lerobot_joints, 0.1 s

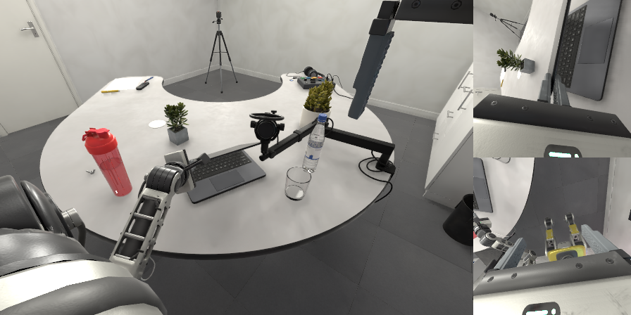R joints 132 9 -91 85 -49 98 -101, 341 29 482, 0 0 -100, 0 -100 0, 110. L joints -9 9 31 115 3 -52 -61, 420 503 134, 72 49 -49, -21 -52 -83, 7. Torso joints 435. Camera 107 55 571, 61 50 -61, 64 -77 0
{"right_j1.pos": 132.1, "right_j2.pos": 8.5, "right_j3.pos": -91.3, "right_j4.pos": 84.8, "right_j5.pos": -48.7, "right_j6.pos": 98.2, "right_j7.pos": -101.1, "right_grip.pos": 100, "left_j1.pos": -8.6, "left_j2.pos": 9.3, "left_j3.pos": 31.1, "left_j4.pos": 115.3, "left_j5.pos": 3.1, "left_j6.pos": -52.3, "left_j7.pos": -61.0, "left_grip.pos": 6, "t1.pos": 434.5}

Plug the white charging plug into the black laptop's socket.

{"right_j1.pos": 132.2, "right_j2.pos": 8.7, "right_j3.pos": -91.2, "right_j4.pos": 85.0, "right_j5.pos": -48.7, "right_j6.pos": 98.2, "right_j7.pos": -101.0, "right_grip.pos": 100, "left_j1.pos": -9.8, "left_j2.pos": 4.8, "left_j3.pos": 30.9, "left_j4.pos": 118.9, "left_j5.pos": -1.5, "left_j6.pos": -52.9, "left_j7.pos": -59.2, "left_grip.pos": 0, "t1.pos": 434.5}
